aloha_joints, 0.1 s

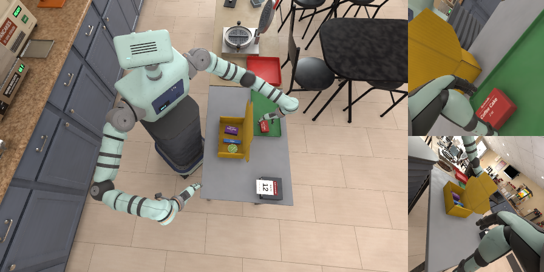R joints 47 66 -34 97 138 -82 -33, 473 -224 239, 2 18 -98, 9 98 18, 81, tips 13 -10 103, 18 89 104, 3 90 105. L joints 45 46 -20 42 133 -135 -93, 476 406 61, 13 -12 -98, 68 74 0, 75, tips 13 5 105, 18 -83 105, 3 -83 105. Torso joints 265. Base. Camera 600 -229 1171, -29 25 -93, 70 71 -3
[0.792, 0.804, -0.351, 0.742, 2.319, -2.359, -1.621, 0.93, 0.013, 0.005, 0.105, 0.018, -0.083, 0.105, 0.003, -0.083, 0.105, 0.822, 1.160, -0.591, 1.692, 2.404, -1.426, -0.574, 1.00, 0.013, -0.010, 0.103, 0.018, 0.089, 0.104, 0.003, 0.090, 0.105, 0.265, 0.000, 0.000, 0.000]

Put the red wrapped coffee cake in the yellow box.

[0.810, 0.782, -0.349, 0.688, 2.271, -2.345, -1.672, 0.86, 0.013, 0.001, 0.105, 0.018, -0.078, 0.105, 0.003, -0.078, 0.105, 0.823, 1.159, -0.591, 1.691, 2.404, -1.427, -0.574, 1.00, 0.013, -0.010, 0.103, 0.018, 0.089, 0.104, 0.003, 0.090, 0.105, 0.265, 0.000, 0.000, 0.000]
